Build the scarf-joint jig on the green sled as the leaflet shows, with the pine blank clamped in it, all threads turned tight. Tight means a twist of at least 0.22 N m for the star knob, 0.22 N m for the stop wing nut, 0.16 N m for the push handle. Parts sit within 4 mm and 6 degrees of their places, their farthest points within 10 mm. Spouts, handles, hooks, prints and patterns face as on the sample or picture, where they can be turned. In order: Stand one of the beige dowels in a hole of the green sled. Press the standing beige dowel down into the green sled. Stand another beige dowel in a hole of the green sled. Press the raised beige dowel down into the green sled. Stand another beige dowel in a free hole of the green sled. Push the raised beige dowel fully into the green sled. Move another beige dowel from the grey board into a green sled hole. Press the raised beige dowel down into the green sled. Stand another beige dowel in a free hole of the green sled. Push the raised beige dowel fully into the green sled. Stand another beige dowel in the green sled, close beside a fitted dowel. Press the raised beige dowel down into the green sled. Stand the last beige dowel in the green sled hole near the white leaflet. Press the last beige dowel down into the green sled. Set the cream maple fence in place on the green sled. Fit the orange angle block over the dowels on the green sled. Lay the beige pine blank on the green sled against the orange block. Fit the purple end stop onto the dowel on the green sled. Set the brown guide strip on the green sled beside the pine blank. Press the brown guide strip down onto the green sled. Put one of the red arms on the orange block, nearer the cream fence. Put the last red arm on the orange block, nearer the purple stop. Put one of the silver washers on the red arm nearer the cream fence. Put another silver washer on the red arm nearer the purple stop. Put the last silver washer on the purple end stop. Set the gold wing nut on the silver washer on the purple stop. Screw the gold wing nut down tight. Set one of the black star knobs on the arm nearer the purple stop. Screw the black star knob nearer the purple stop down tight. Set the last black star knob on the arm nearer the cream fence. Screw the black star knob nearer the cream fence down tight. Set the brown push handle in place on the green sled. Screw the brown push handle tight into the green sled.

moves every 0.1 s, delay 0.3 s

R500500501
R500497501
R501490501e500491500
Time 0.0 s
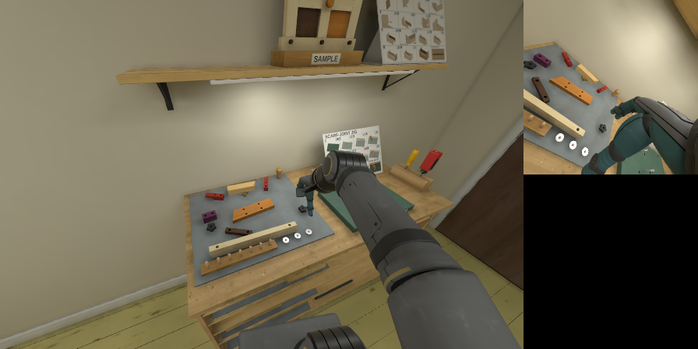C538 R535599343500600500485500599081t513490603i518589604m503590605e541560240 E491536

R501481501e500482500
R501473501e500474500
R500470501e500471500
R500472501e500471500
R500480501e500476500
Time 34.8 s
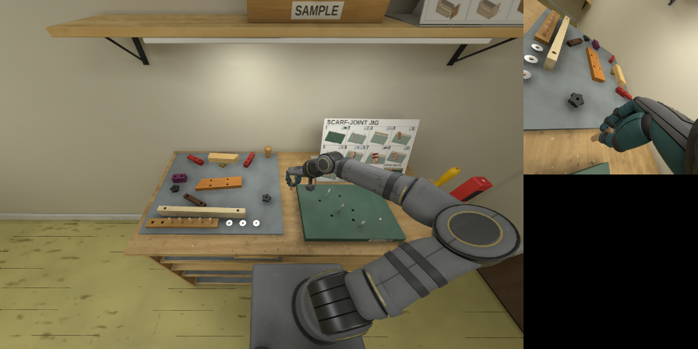C551 R537647357499600500428499569001t513532604i520545605m505546606e591579275 E500549

R558511489
R541515492500501500500
R524517495
R510513498
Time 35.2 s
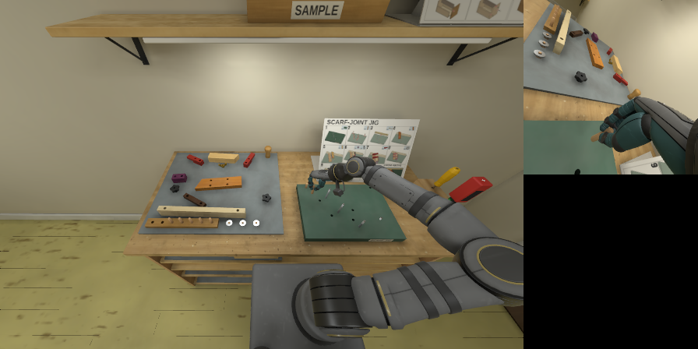C551 R558648352500600500429500571001t513532604i520545605m505546606e599585263 E500549

hold
hold
hold
hold
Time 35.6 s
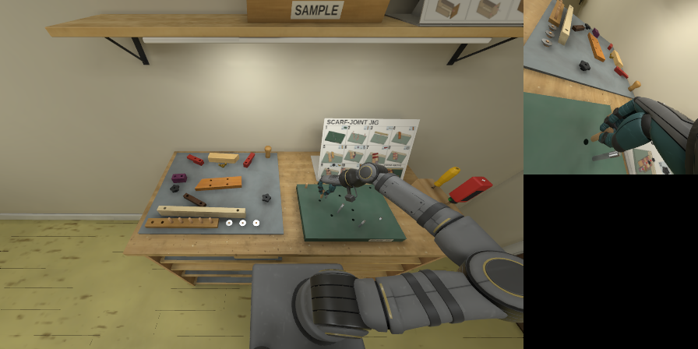C551 R567652351500600500430500571001t513532604i520545605m505546606e601590259 E500549

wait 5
R501504500503500502500
R501508499506500504500
R502511498
R501512499
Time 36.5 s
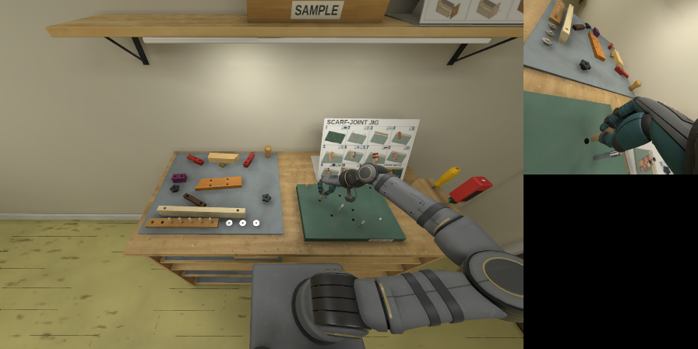C551 R567653351500600500430500571001t513532604i520545605m505546606e602590259 E500549

R500510500
R500508501
R500506500
R500505500
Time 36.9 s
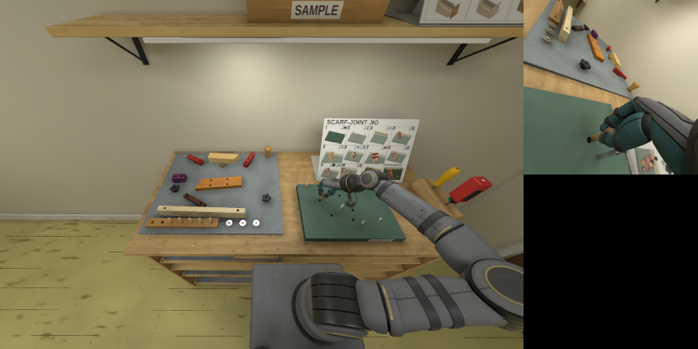C551 R567656350496600505430494571001t513532604i520545605m505546606e603594256 E500549

R500505500
R499505501
R500504501
R500503501
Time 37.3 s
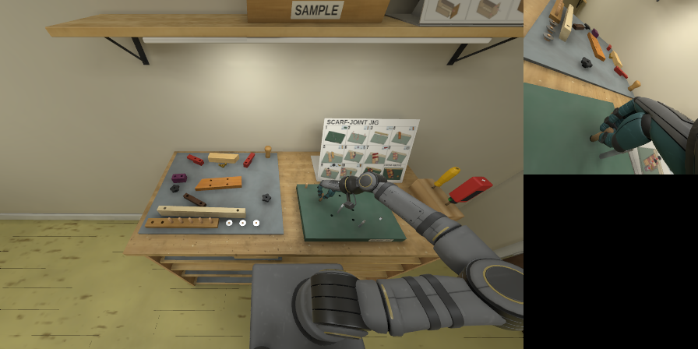C551 R567658350496600505430494571001t513532604i520545605m505546606e603594256 E500549

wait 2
Rt499505498i499497499m500496498
R500501500t500502500i500499500m500499500
R500500500t500499500i500501500m500501500
R500497500t500499500i500501500m500502500
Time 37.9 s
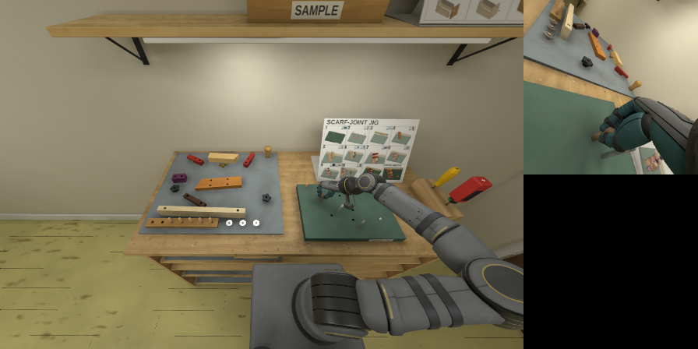C551 R567659350496600506430493571002t512532604i520545605m505546606e603595257 E500549

R500491500t500498500i500502500m500502500
R500484501t500498500i500503500m500502500
R500477501498500498500t501495500i500507500m500506500
R499475502495500495500m500506499
R498479503490500491500m501504499
R497484504486500488500t500498500
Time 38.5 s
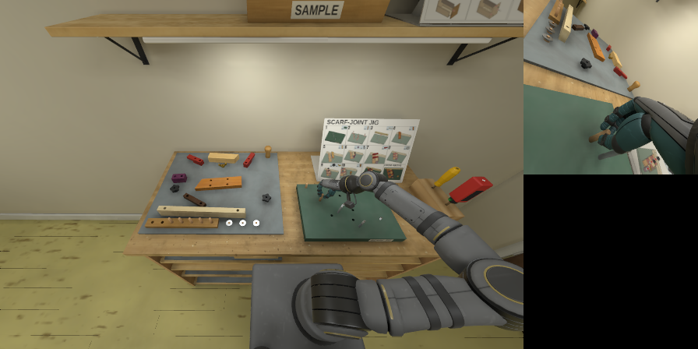C551 R567656350496600505430494571007t512529604i520548605m505549606e603594256 E500549

R497490505484500486500e482473531
R496493506485500486500
R496497507488500488500
R497499507491500491500
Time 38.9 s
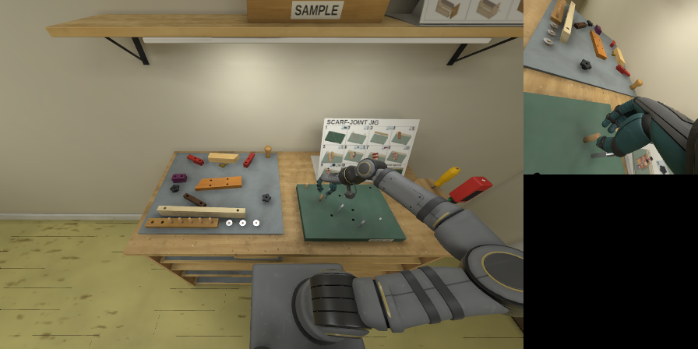C551 R567650351506600495430508571016t513526604i520553605m505554605e600587260 E500549

hold
hold
R499500501499500499500
hold
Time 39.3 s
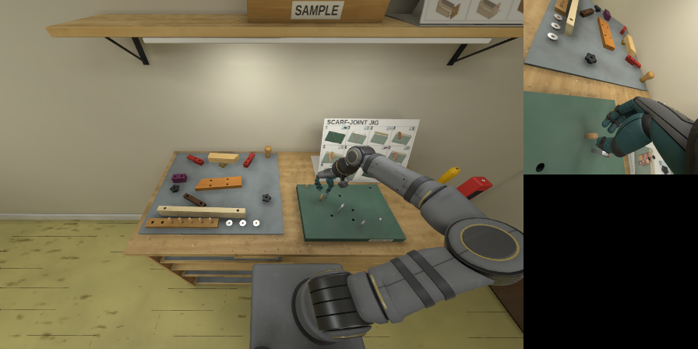C551 R566649352518597482432526569016t513525604i520554605m505554605e595580269 E500549

hold
hold
hold
Rt500503500i500497500m500498500
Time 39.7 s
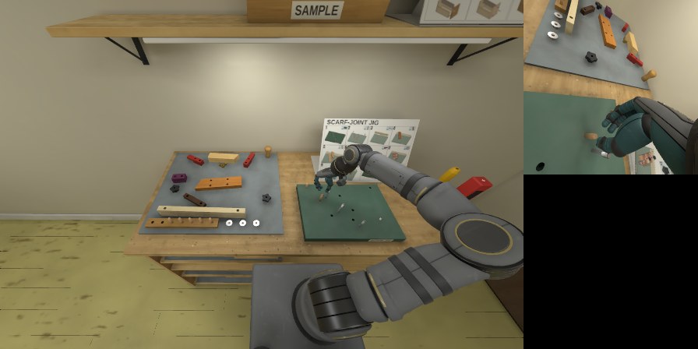C551 R566649352519596480432528568016t513525604i520554605m505554605e594580271 E500549

Rt500505500i500495500m500496500
Ri500495500
Rt500505500i500495500m500496500
Rt500504500i500495500m500496500
Rt500504500i500494500m500496500
Rt500504500i500494500m500496500
Rt500504500m500495500
